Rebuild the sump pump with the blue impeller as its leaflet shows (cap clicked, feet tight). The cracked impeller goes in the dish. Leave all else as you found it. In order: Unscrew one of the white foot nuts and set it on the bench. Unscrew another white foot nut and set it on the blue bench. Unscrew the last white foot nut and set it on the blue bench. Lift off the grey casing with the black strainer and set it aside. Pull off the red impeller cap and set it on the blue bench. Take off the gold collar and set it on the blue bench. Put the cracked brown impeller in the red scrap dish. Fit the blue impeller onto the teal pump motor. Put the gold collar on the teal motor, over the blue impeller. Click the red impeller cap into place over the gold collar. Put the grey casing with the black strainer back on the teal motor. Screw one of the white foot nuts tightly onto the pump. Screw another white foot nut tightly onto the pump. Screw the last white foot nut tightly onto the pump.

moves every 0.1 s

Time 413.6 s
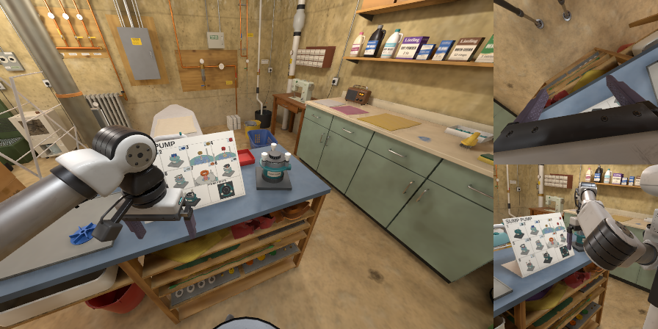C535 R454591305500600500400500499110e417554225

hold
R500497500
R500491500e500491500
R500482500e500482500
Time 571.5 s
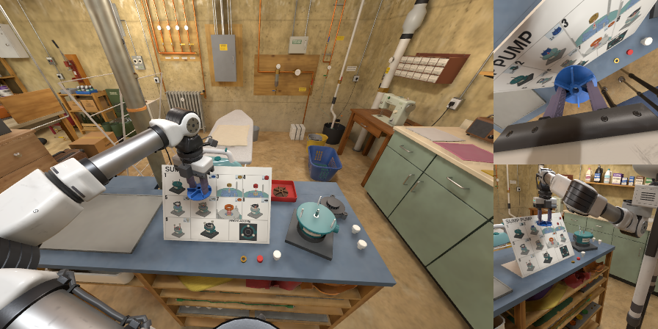C535 R464597348499600500592500460039e419552271

R554495500
R555496499
R555496499
R555495500
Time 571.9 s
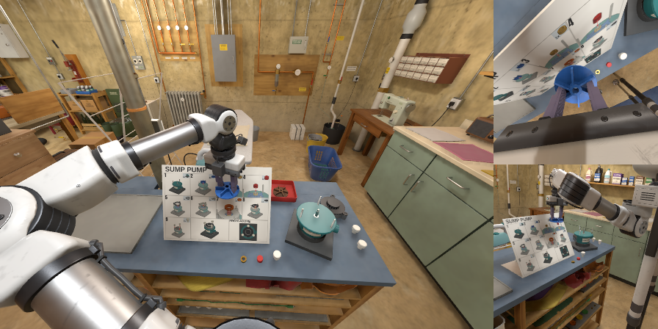C535 R487595348499600500592501460039e426546282

R554495500e521500536
R554496500e522508539
R554497500e527502537
R555496500e532493533
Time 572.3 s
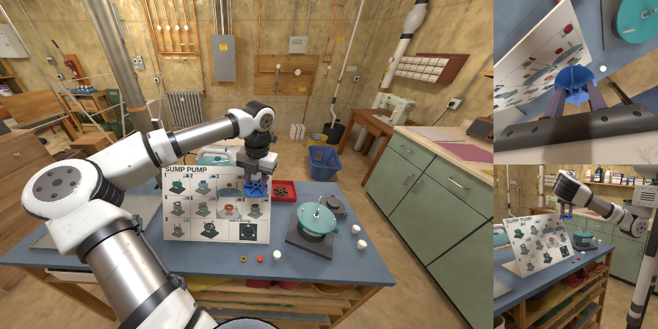C535 R510593348500600500592500460039e436546297

R555498499e533500535
R553506499e533511537
R551515500e534511533
R551519500
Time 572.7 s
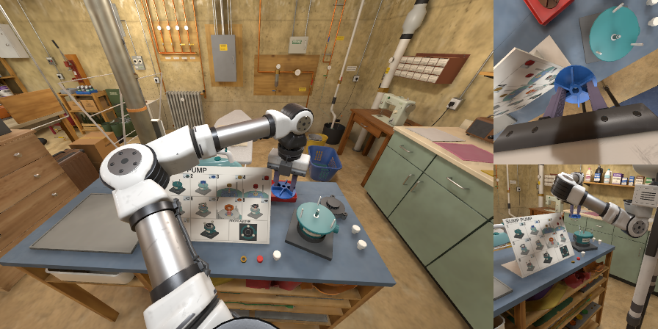C535 R533596348500600500592500460039e451548312

R552519500
R552519500500500499490
R551519500
R548519500
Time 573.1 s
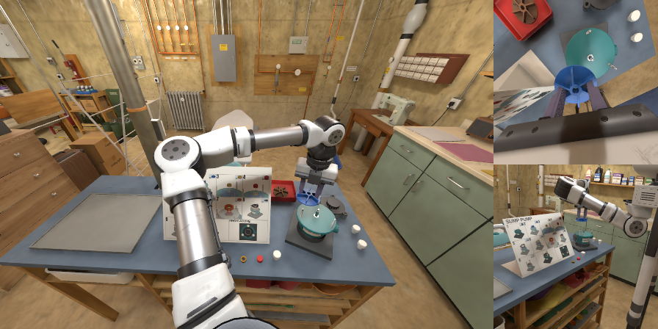C535 R555604348500600500592500460039e468549323

R542519500
R528522500
R513522500
R503514500
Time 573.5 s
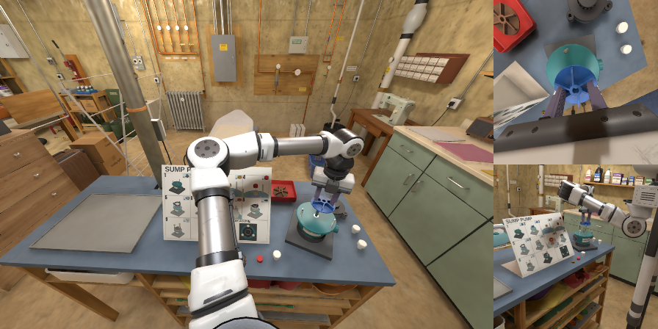C535 R567613348500600500592500460039e479553328

R500505500
hold
hold
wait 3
R497503501
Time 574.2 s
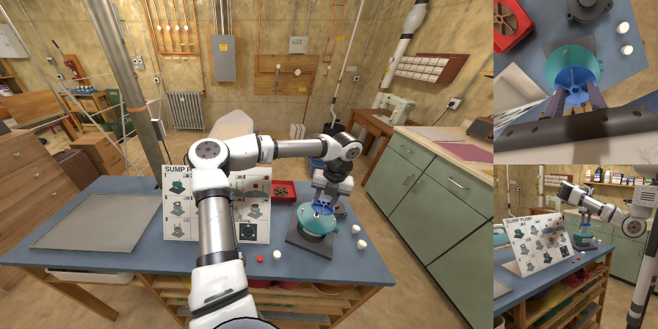C535 R567614348500600500592500460039e479554328

R494507503
R495511503
R498511501
R499507500500500501500
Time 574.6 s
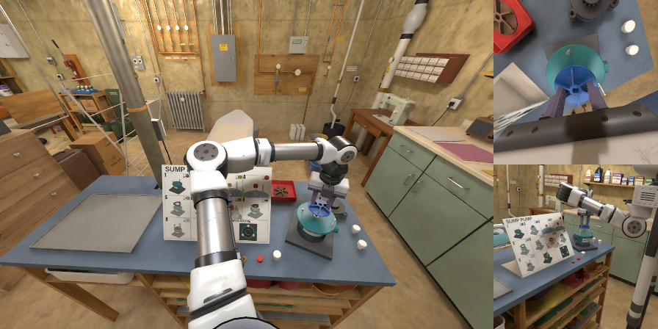C535 R566618349500600500592500460039e477555328

hold
hold
R500500500
R500502500
R500505500
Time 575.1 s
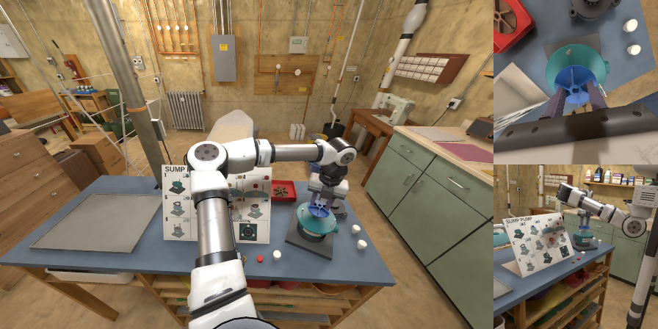C535 R565619349500600500592500460039e478556328

R500506500
R500506500
R500506500
R500506500
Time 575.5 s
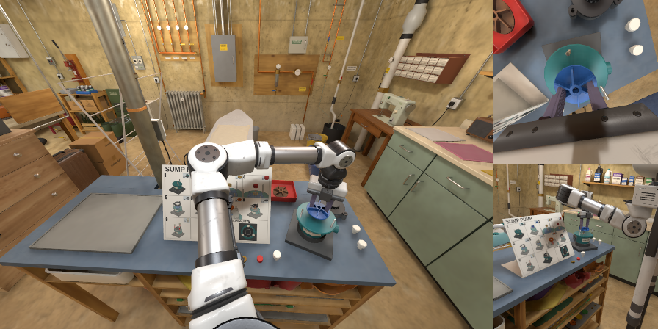C535 R565622349500600500592500460039e478557328

R501505500
R500506500
R500506500
R500506500
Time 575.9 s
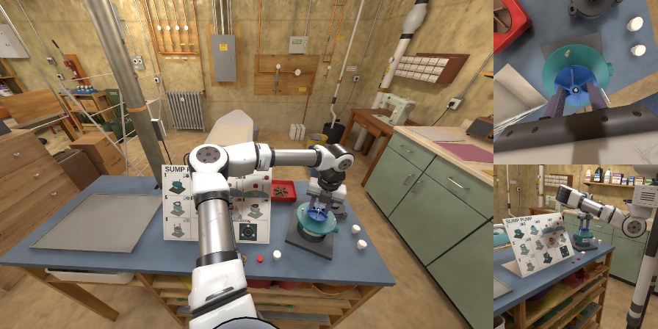C535 R565624349500600500592500460039e478558329

R500506500
R500506500
R500506500
R500505501
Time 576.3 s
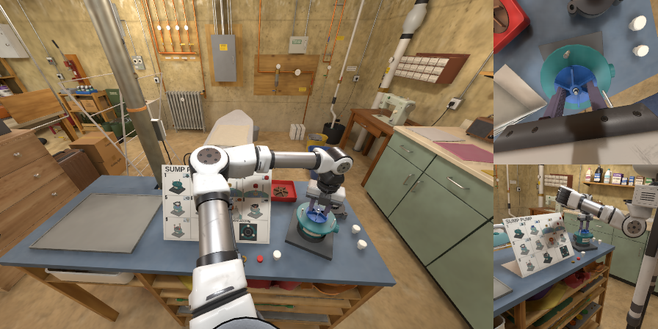C535 R565627349500600500592500460039e478559329

R500505501
R500506501
R500505500
hold
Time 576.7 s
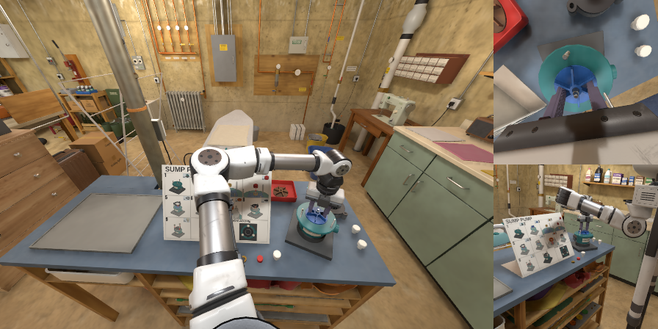C535 R565629349500600500592500460039e478560330

hold
R500501501500499500515
R500500501
hold
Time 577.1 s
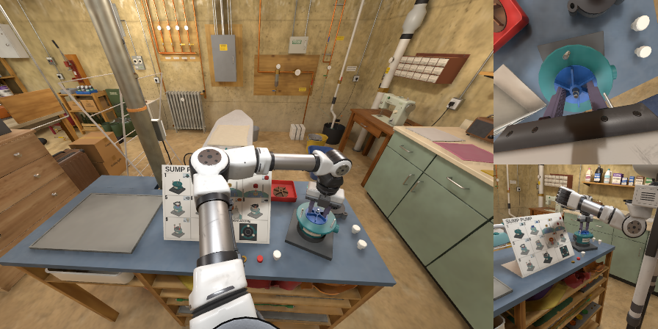C535 R565629349500600500592500461039e478560329

hold
hold
hold
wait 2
R500488499
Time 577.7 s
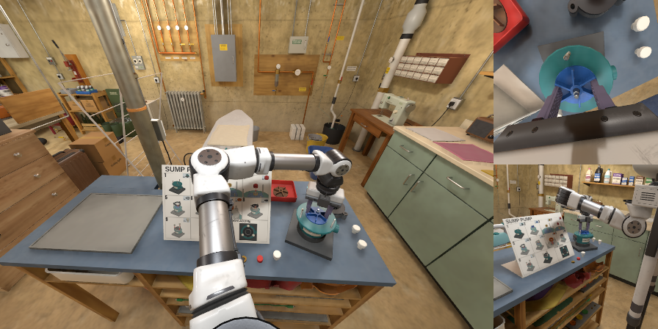C535 R565628349500600500592500461054e478560329

R499476499500500500484e496492497
R492466497
R483465494500499500500
R470478488500497500500
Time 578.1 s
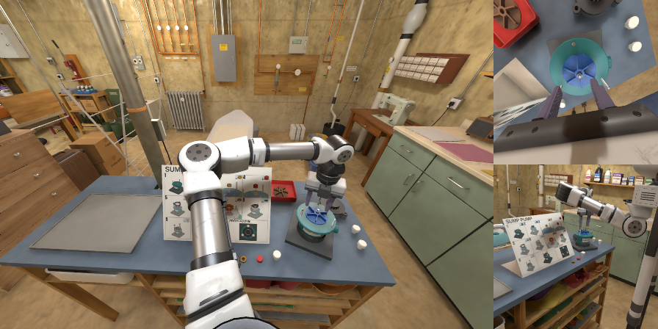C535 R561615347500600501592500462047e474555327

R458494484500496500500
R452504483499495500500
R451506482499495500500
R452510482499495501500
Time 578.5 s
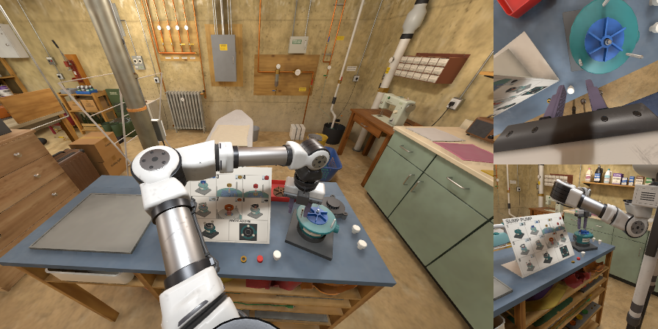C535 R541616340500600500595500468038e456553317

R453514482500496501500
R455520483500496500500
R457524484500495500500
R458526485499495501500
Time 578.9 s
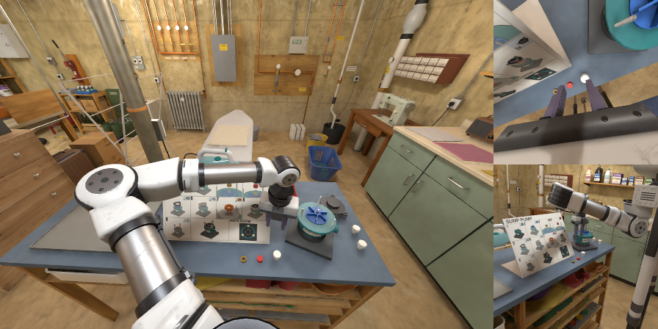C535 R522625332500600501597500475038e438556305

R458527485499496501500e466516468
R458527485500496500500
R459528485500496500500
R462527486500496501500
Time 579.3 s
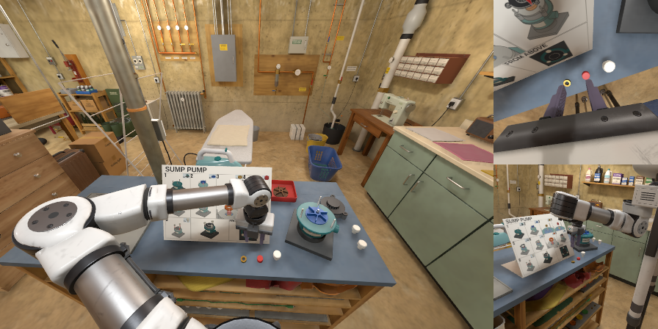C535 R505636326500600500598500480038e425562290

R467526488500497501500
R478525492
R490523496500499500500
R498515499
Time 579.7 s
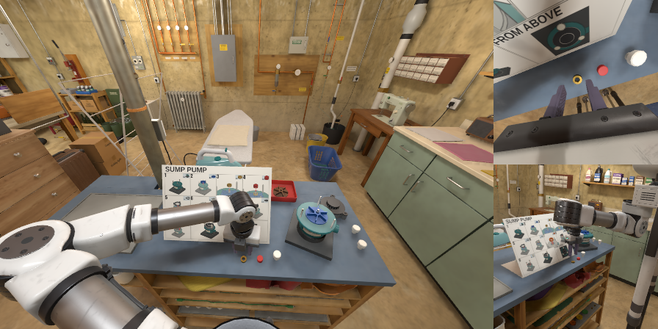C535 R497646322500600500599500483038e419567281

hold
hold
hold
hold
R500511498
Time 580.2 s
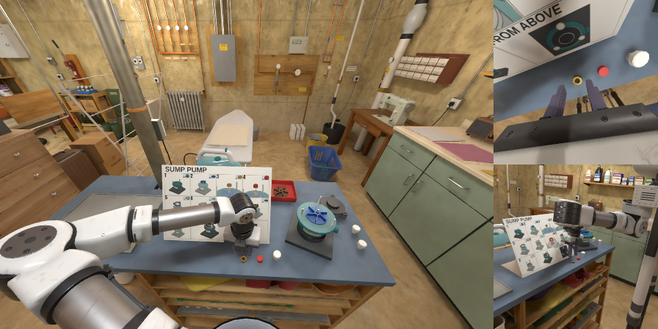C535 R497647322500600500599500483038e419568281

R501521496
R501525496
R501522498500500500474
R500514499
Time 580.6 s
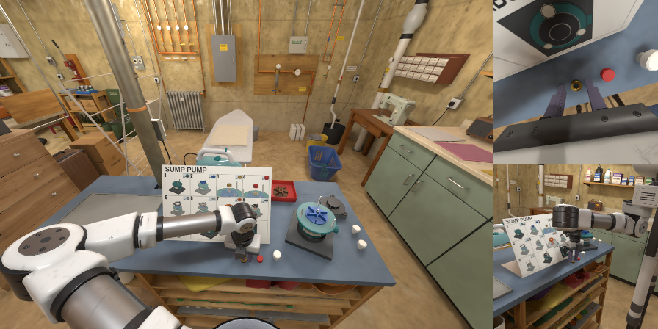C535 R497656321500600500599500483038e419573283

R500505500
hold
hold
hold
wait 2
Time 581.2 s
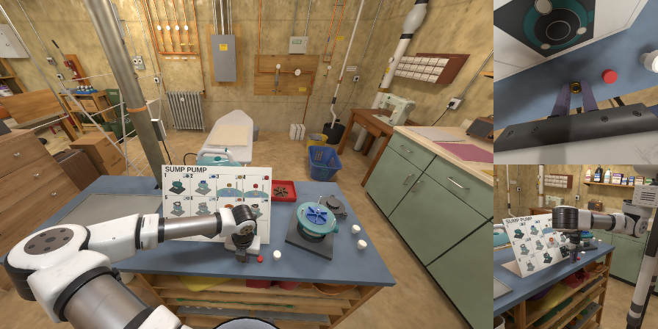C535 R497657321500600500599500483021e419573283

R500490500
R502478501
R513468504
R524464509
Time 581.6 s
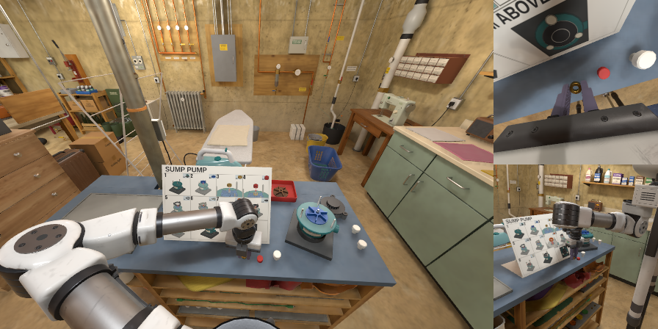C535 R499649322500600500599500483021e420569284

R533465513
R537468515
R539469515
R539469515
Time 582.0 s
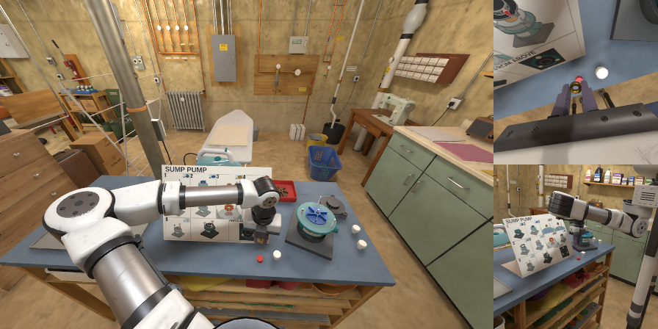C535 R514635328500600500599500483021e430562298

R539469515e530489531
R539469515
R539470515
R540472516
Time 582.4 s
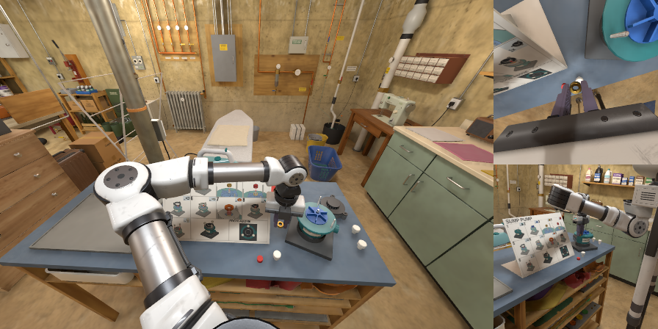C535 R530622335499600500599501483021e444557310

R541476517
R543478517
R544481517
R545484518500500499500
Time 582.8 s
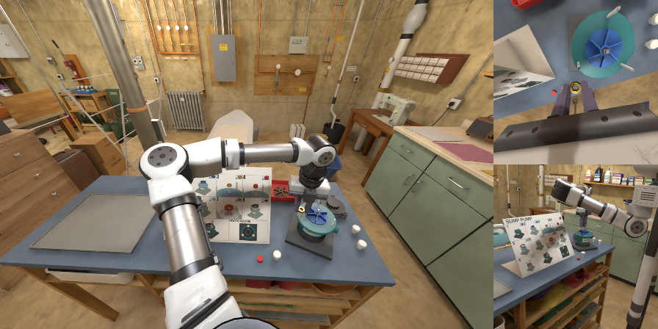C535 R548613342499600500599501483021e461552320

R544487518
R540491516
R526503510
R512514505
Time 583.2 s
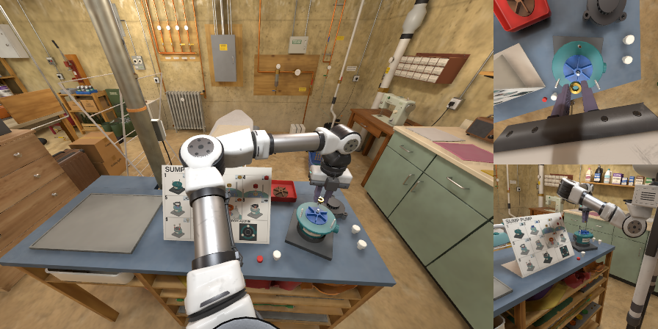C535 R564610349499600500599501483021e477551326

R503513502
R501505501
hold
hold
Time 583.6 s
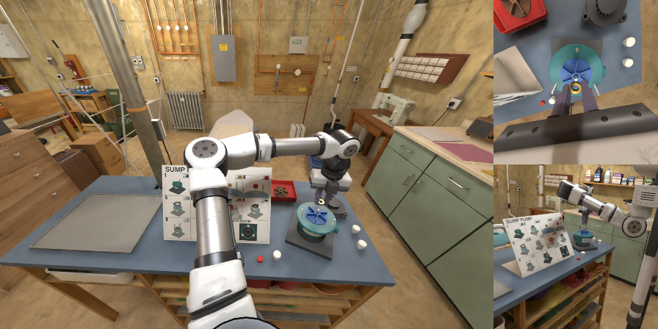C535 R565613349500600500599500483021e478553327

hold
hold
hold
R500507500
R500514500
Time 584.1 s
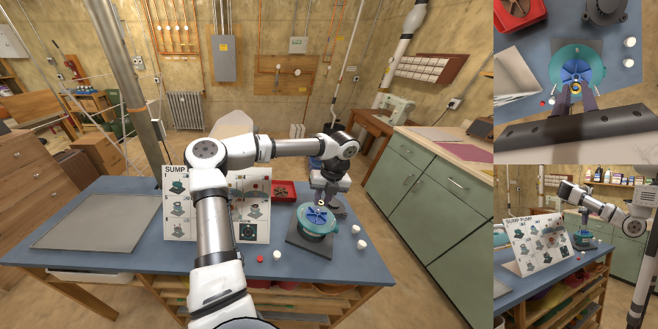C535 R565615349500600500599500483021e478553327

R500517500
R501515500
R501509499
R500504500
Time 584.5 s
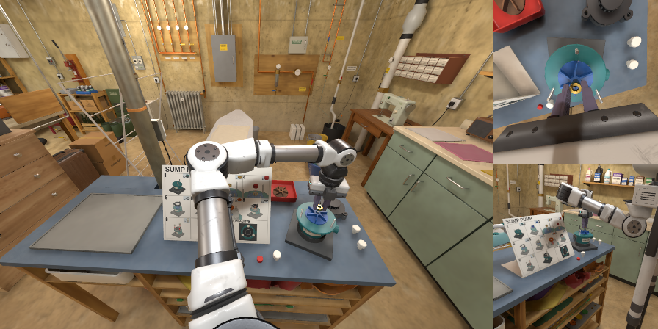C535 R566620349500600500599500483021e478556328

hold
hold
hold
R500502500
R500504500
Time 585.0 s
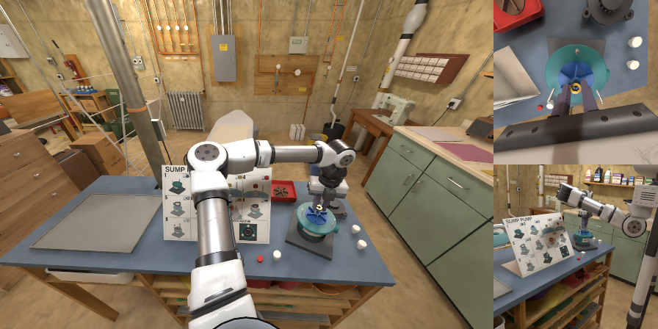C535 R565621349500600500599500483021e478556328

R500506500
R500506500
R500506500e500507502
R500506500
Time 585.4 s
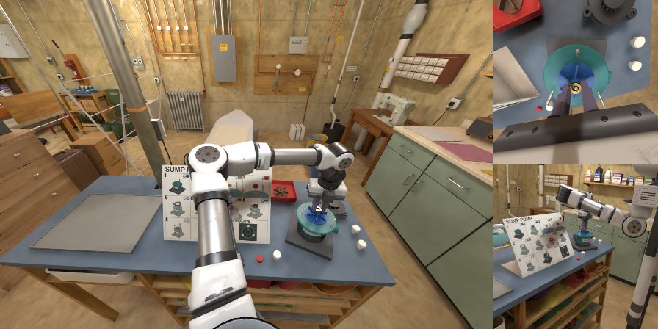C535 R565623349500600500599500483021e478557329

R500506499
R500506500
R500507501
hold
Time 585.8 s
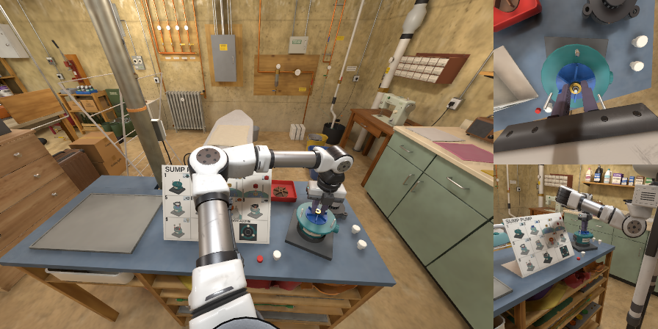C535 R565625349500600500599500483021e478559329

hold
R500500501500500500517
hold
hold
R500499500
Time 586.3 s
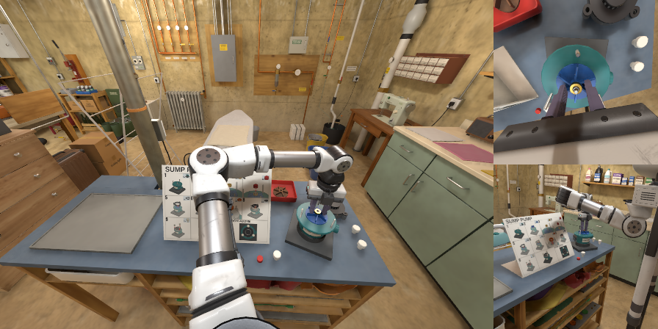C535 R565625349500600500599500483038e478559329

hold
hold
hold
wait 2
R500487500
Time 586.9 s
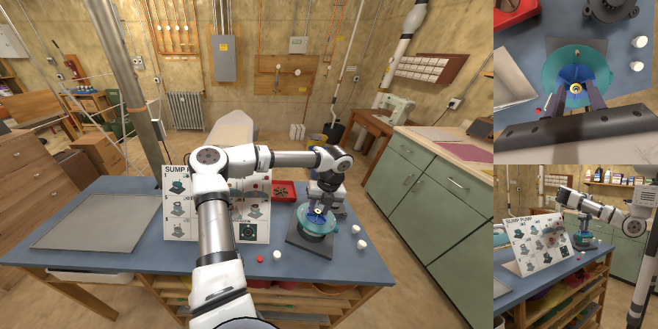C535 R565625349500600500599500483038e478559329

R497475499
R484474492
R469481484
R457492479
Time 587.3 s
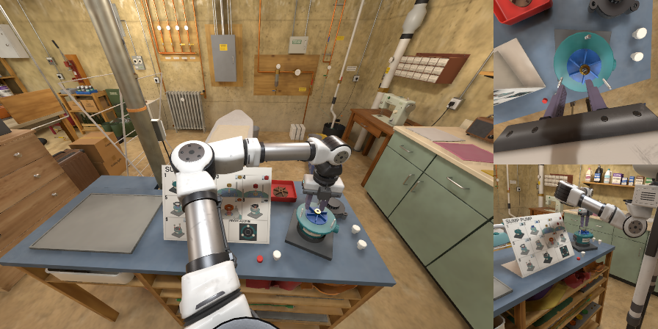C535 R557615345500600500599500483038e471554325

R452501477
R450510476
R451516477
R454523478
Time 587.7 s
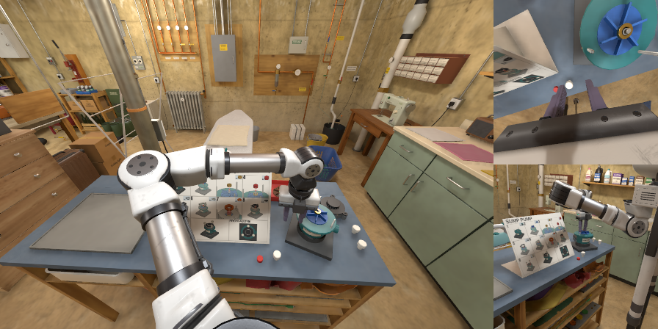C535 R536620335500600500599500483038e451554315

R457529479
R459534480500500501500
R461537482
R464536483e469520473
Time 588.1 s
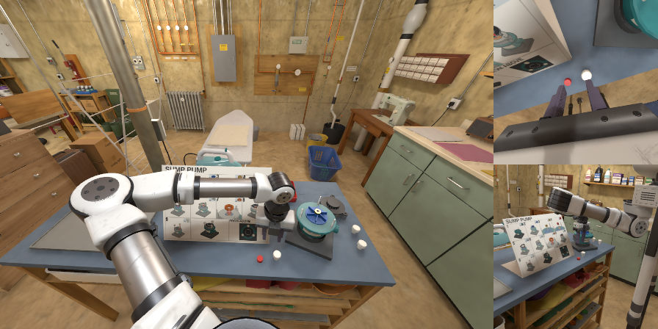C535 R519634326500600500599500483038e435560303

R469534485
R480531490
R490527496
R497516499
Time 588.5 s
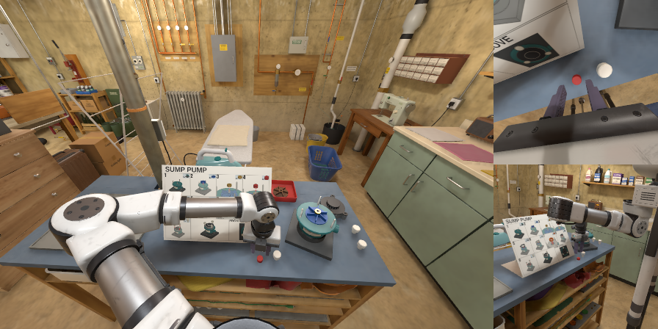C535 R512647322500600500598500483038e428567296

hold
R500500500
hold
hold
R500511498
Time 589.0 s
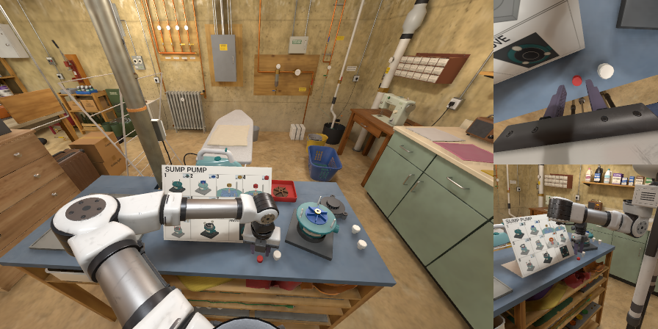C535 R512647322500600500599500483038e428568296

R500521495
R501525496
R501522498500500500462
R500514500
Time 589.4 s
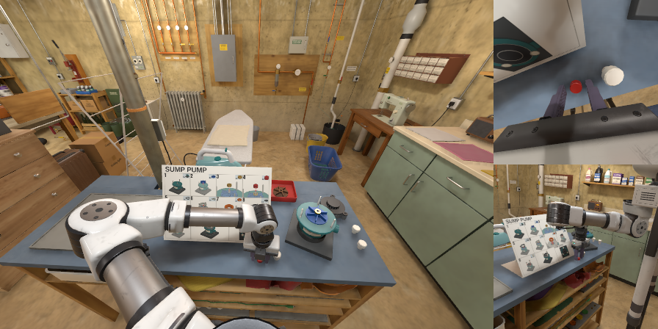C535 R512657321500600500598500483038e428572298

hold
R500501500
hold
hold
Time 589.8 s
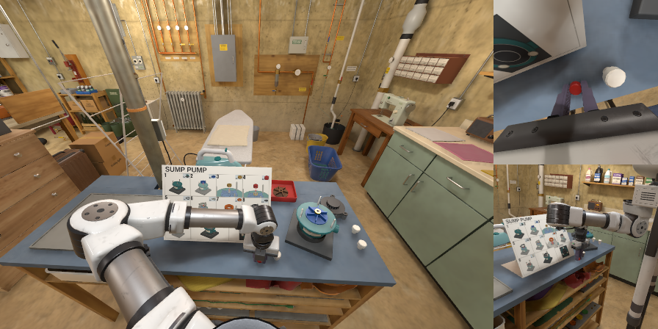C535 R512657321500600500598500483021e428573298

hold
hold
R500489500
R501477501
R508465504
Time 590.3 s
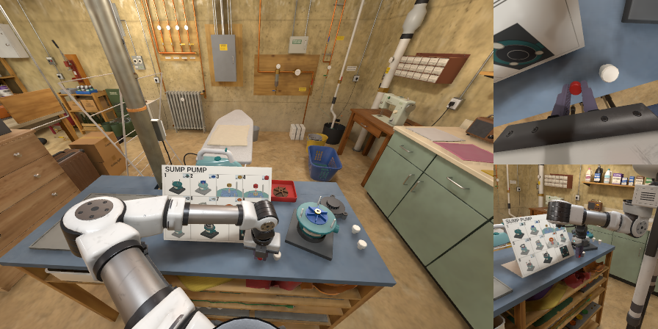C535 R513651321500600500598500483020e428570298

R516458508
R525458512
R531461515
R533463516
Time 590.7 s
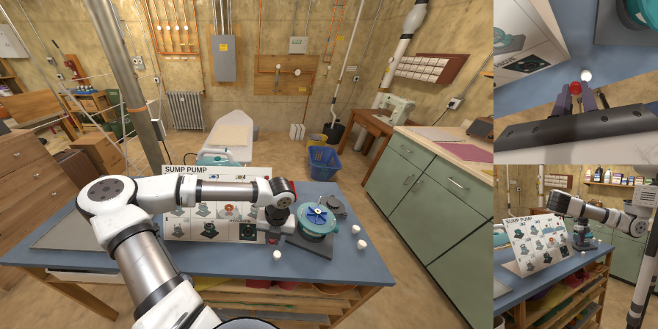C535 R523634327499600500598501483020e435562304

R534463517
R534464517500500499500
R536466518
R538470519
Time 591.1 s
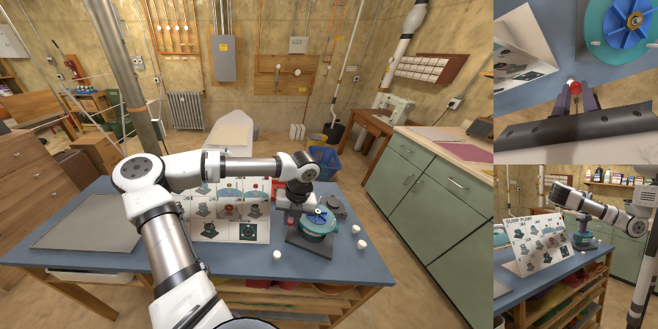C535 R538619335500600500599500483020e448555313

R540475520e539492522
R542479522e541495522
R543482522
R542486522
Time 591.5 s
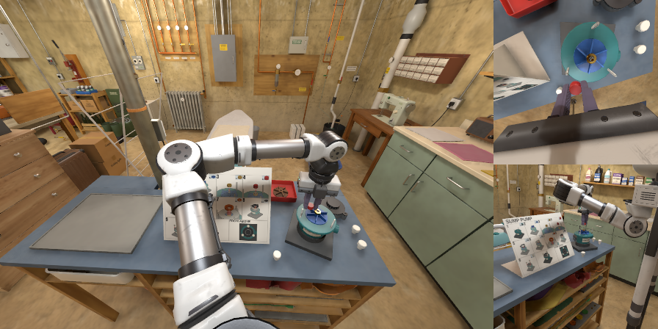C535 R556610344500600500599500483020e466552322

R538490520
R526502514
R513514507
R504513502
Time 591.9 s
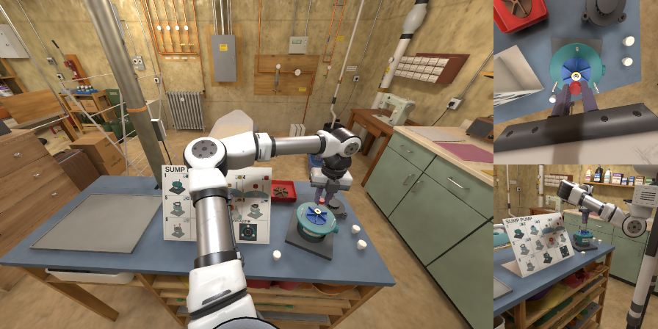C535 R565612349500600500599500483020e478553327

hold
hold
hold
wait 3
R500507501
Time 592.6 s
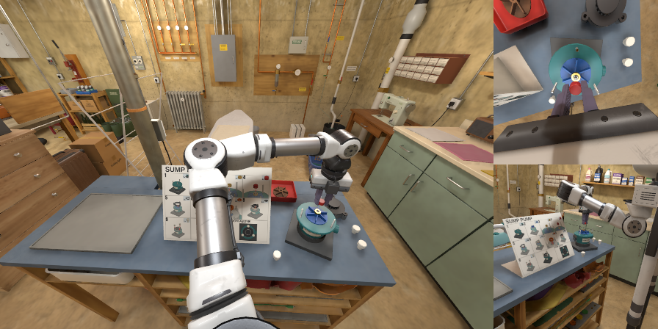C535 R565613349500600500599500483020e478553327

R500514501
R500518500
R501516500
R501510500
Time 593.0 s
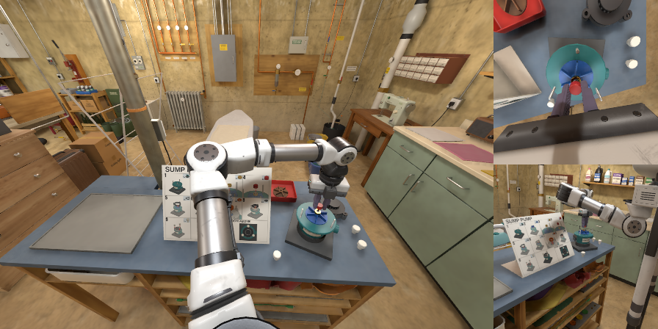C535 R565619349500600500599500483020e478556328

hold
hold
hold
R500501500
R500503501
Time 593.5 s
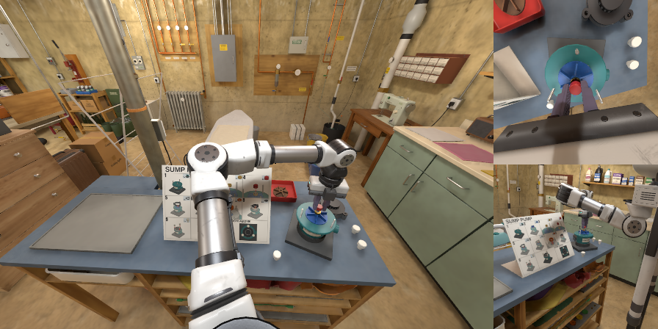C535 R565620349500600500599500483020e478556328

R500506500499500500500
R500506500
R500506500
hold
